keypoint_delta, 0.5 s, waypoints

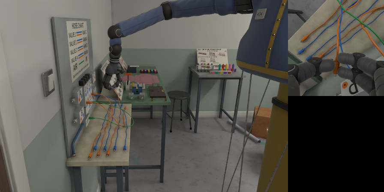R -207 419 1395, -13 99 10, -66 -1 -75, 3, tips 0 -13 159, 15 12 160, -15 14 161. Base. Camera 606, 0 32 95, 100 -1 0

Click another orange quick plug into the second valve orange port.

R482489414485501483503501482t500516490i500489494m500484491 B500500500
